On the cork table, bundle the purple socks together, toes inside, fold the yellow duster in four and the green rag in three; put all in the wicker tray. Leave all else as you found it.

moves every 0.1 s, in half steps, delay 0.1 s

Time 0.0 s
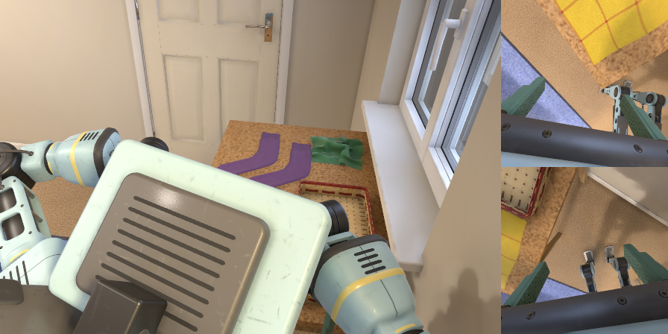C535 R528661366499600499554500416110e548617293 L446668421499600499554500416110e370620419

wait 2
R500502500 L500502500
Re500496500 Le499494502
Re501490498 Le499490502
Re499488497 Le499488502
Re501490498 Le500488504
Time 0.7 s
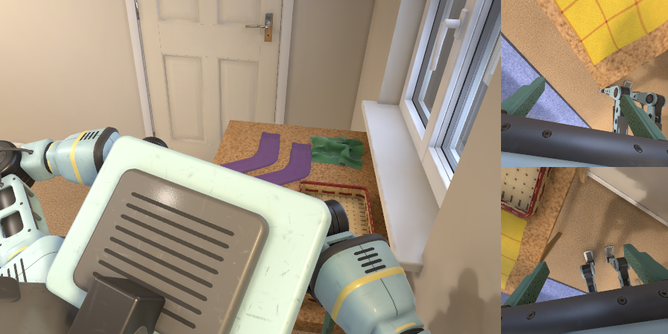C535 R528661366499600500554500416110e548616293 L446668421500600499554500416110e370619419

Re501486498 Le500484504
Re499484497 Le498482504
Re501484498 Le500480504
R500502500e499482497 Le500478504
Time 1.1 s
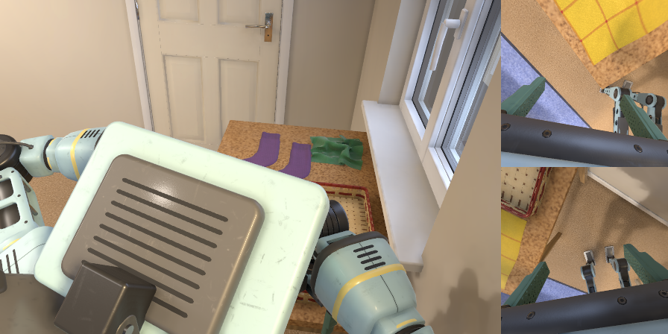C535 R528661366499600499554500416110e548613292 L446668421499600499554500416110e369616420

Re499480497 L502502501e500478504
Re498480499 Le500478504
Re498480499 Le500478504
Re498480499 Le500480504
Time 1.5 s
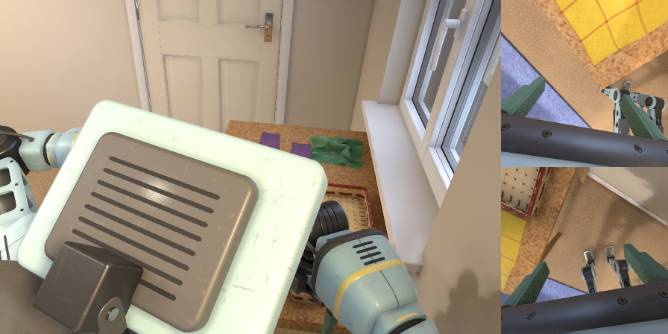C535 R528661366499600499554500416110e548608292 L446668421499600499554500416110e369611420

Re498482499 Le500480504
Re498480499 Le500482504
Re496478498 Le500482504
R500500500e496480498 Le502484505
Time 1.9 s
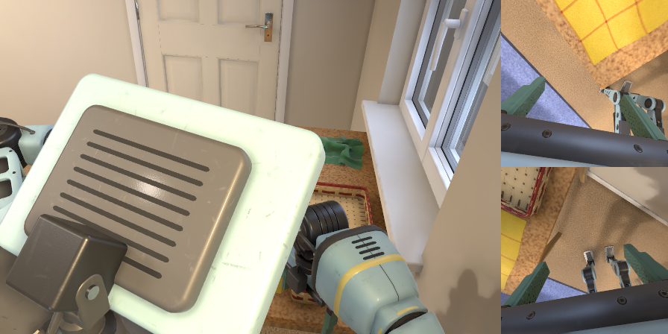C535 R528661366499600499554500416110e547604292 L446668421499600499554500416110e370607422

Re496478500 Le502484505
Re494476499 L499500502e501486503
R500500500e494480499 Le501490503
Re496484500 L500498500e501492503
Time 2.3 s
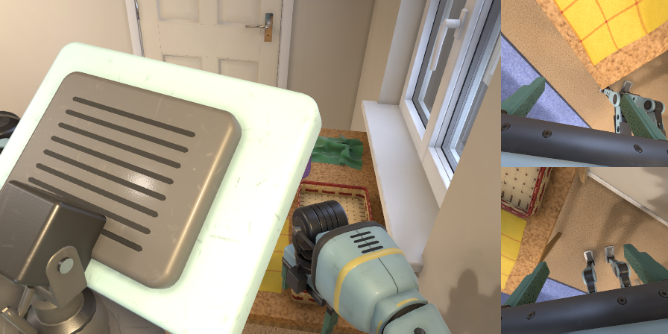C535 R528661366499600499554500416110e546599292 L446668421499600499554500416110e370603422

Re496484500 Le501490503
R500500500e496490500 Le502496501
Re494486498 Le499494502
R500498500 L500498500
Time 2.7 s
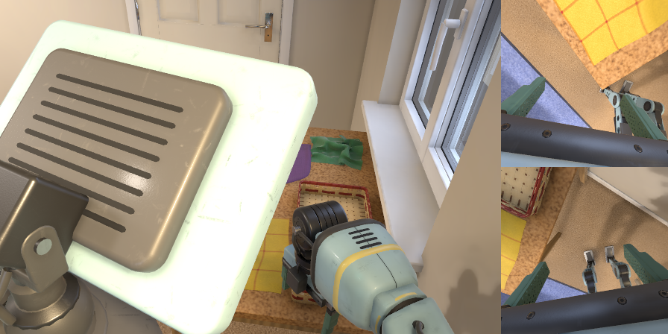C535 R528661366499600499554500416110e545596292 L446668421499600499554500416110e370602423

hold
hold
hold
hold
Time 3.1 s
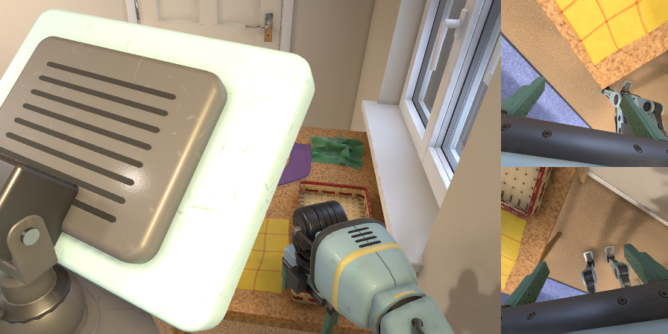C535 R528661366499600499554500416110e544595292 L446668421499600499554500416110e370601423

hold
hold
B500503499
B500508498
B500513497
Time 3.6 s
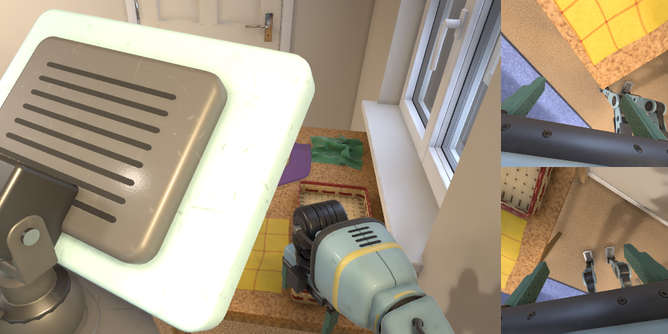C535 R528661366499600499554500416110e544595292 L446668421499600499554500416110e370601423

B501518496
B501523496
R500500500 L501500503 B501527495
B501529494
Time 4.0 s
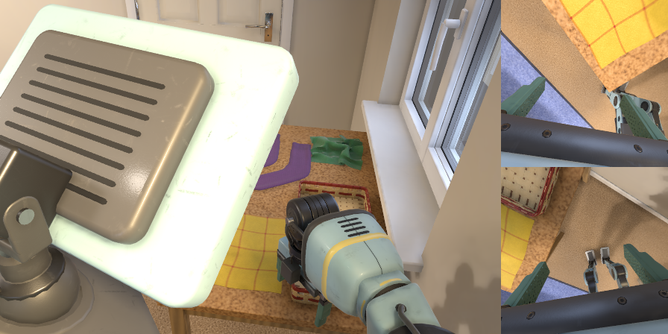C535 R525661371499600499553500415110e540595298 L444668428499600499553500415110e368601430

B501532493
B501534492
B501535492
B502536492
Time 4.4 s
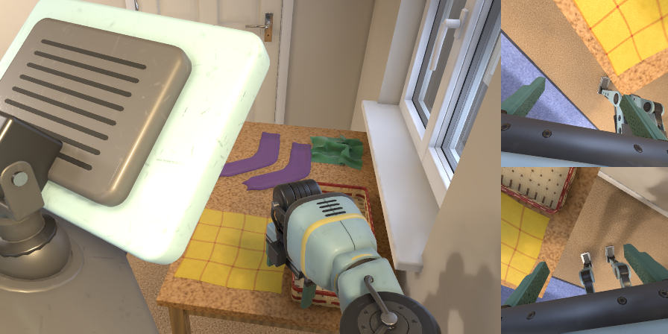C535 R519661381499600499551500414110e533595307 L440668440499600499551500414110e364601444

B502536492
B501534493
B501533493
B501530493
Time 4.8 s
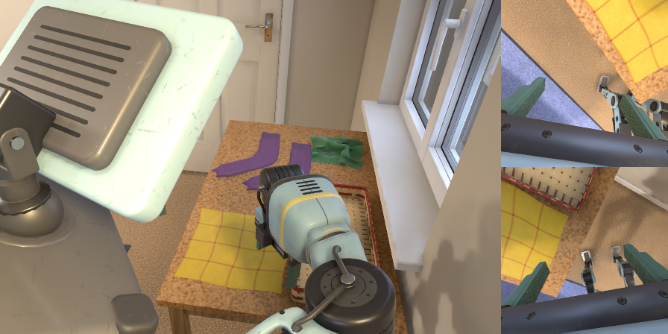C535 R514661393499600499549500413110e526595318 L436668453499600499549500413110e360601459

B501527494
B501523495
B501519496
B500514497
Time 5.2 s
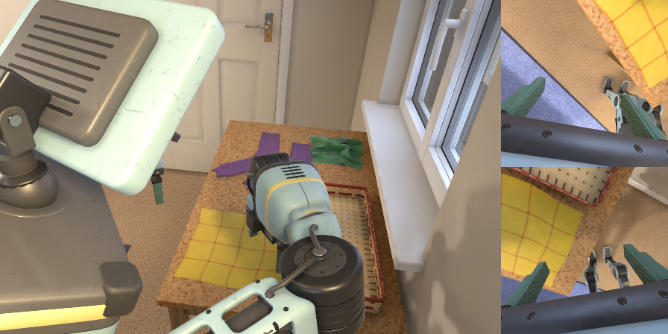C535 R509661402499600499547500412110e520595327 L432668464499600499547500412110e357601471

B500509498
hold
hold
B500501500
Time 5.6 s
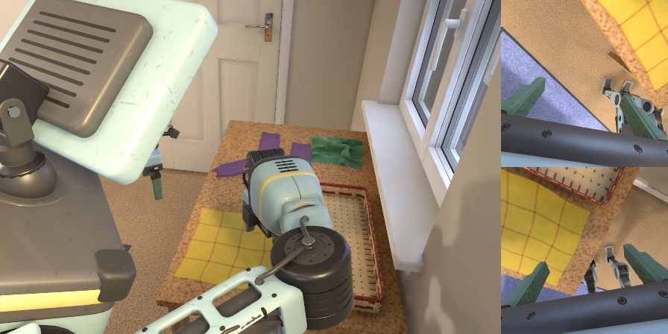C535 R508661406499600499547500412110e518595330 L431668468499600499547499412110e356601475

B500503500
B500504499
B500504499
B500505499
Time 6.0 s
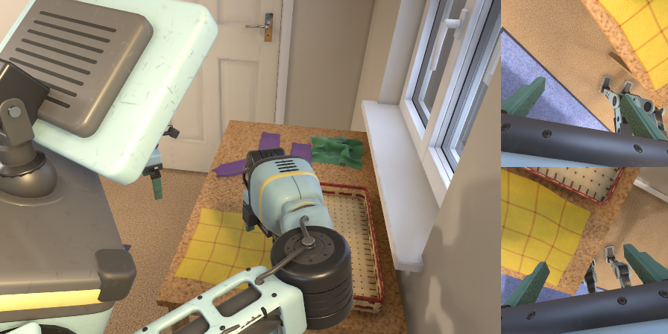C535 R508661406499600499547500412110e518595331 L431668468499600499547500412110e355601476

B500505499
B500506499
B500507498
B501508498
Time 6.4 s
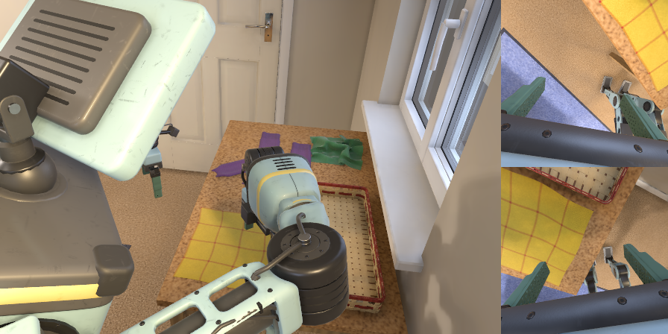C535 R507661408499600499547500411110e517595333 L430668470499600499546500411110e355601478

B501509498
B500509498
B500509498
B500509498
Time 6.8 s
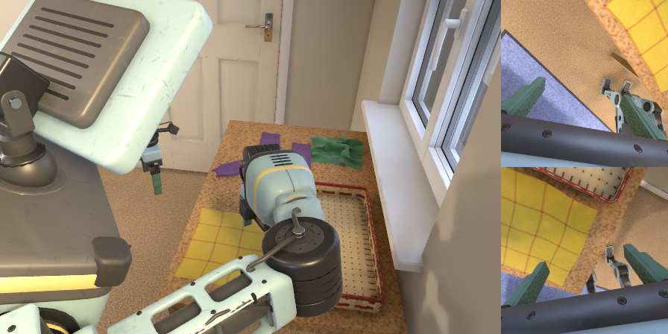C535 R506661411499600499546500411110e515595335 L430668473499600499546500411110e354601482

B500510498
B500511498
B501511498
B501510498
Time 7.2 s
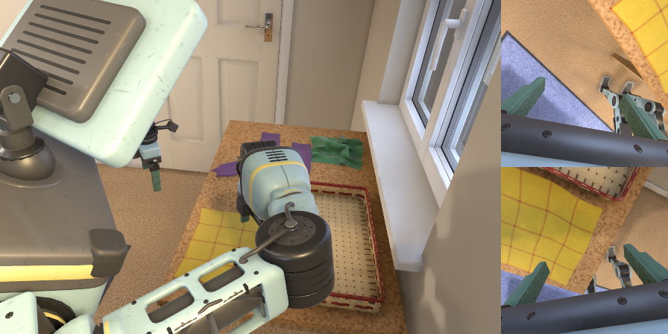C535 R504661414499600499545500411110e513595339 L429668477499600499545500411110e353601486

B500510498
B500510497
B500511497
B500510498
